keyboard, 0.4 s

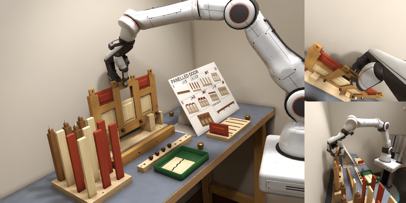R -172 311 1306, 11 99 14, -73 -2 68, 17, tips 21 46 176, 34 83 178, 9 85 178, -14 60 80, -31 59 73. Base. Camera 610, -3 30 95, 99 11 0

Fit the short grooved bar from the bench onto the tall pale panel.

> f49 x15
